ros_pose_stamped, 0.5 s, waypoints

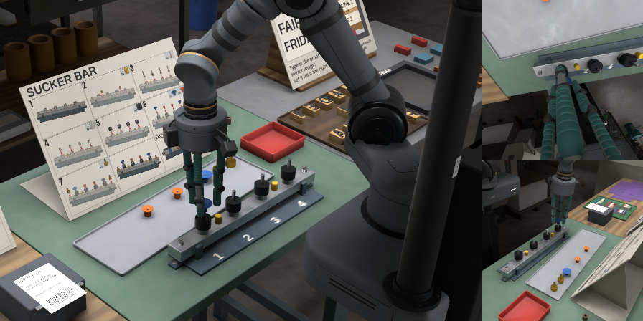R 441 111 121, -7 -1 -100, 55 -84 -3, 42. Camera -469 1064 1046, 55 -64 -53, -74 -67 5
pose: {position: {x: 0.4408, y: 0.1114, z: 0.1208}, orientation: {x: -0.958, y: -0.286, z: 0.033, w: 0.006}}
gripper: {position: 0.0416}

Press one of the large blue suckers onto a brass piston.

pose: {position: {x: 0.4413, y: 0.1113, z: 0.1197}, orientation: {x: -0.958, y: -0.286, z: 0.000, w: 0.000}}
gripper: {position: 0.0236}
